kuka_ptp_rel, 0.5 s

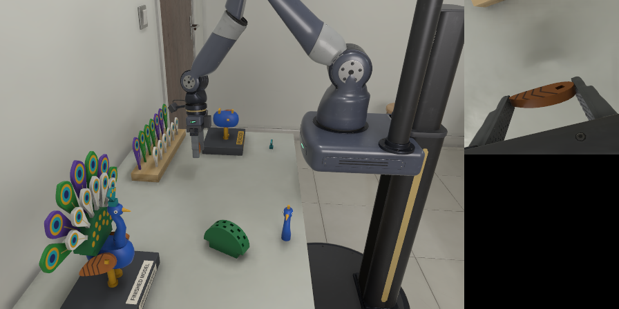R joints 4 55 90 15 39 -16, 500 6 849, -4 17 -98, 0 -99 -17, 76. Torso joints 576. Base. Camera 297 1065 1392, 8 -88 -46, -100 -9 0

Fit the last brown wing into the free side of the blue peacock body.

PTP_REL {A1 7.06, A2 -1.64, A3 -0.78, A4 -1.46, A5 8.55, A6 26.35}
GRIP(67.3)
